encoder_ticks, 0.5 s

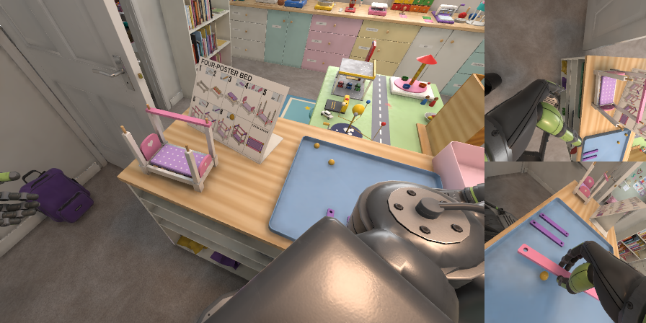R joints 80 147 -118 94 140 -61 -109, -14 -559 81, -1 0 -100, 87 49 -1, 16, tips 15 30 124, 24 61 126, 6 61 125, -10 41 57, -22 41 52. L joints -52 135 41 91 148 -54 82, 505 164 285, -17 -90 -40, -38 -32 87, 96, tips 15 12 123, 21 -106 124, 4 -106 125, -13 -107 122, -28 -104 102. Torso joints 447. Base. Head -37 49. Camera 81 -48 613, 52 -39 -76, -61 -80 0
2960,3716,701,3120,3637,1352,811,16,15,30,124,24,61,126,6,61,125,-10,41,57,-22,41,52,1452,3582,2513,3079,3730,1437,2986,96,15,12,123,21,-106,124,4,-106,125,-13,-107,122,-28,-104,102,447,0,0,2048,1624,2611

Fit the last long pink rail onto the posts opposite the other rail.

2871,3655,808,3350,3589,1420,914,1,16,43,121,23,55,124,6,56,124,-10,42,56,-21,41,52,1450,3582,2512,3079,3729,1439,2985,96,15,12,123,21,-106,124,4,-106,125,-13,-107,122,-28,-104,102,449,0,0,2048,1624,2611
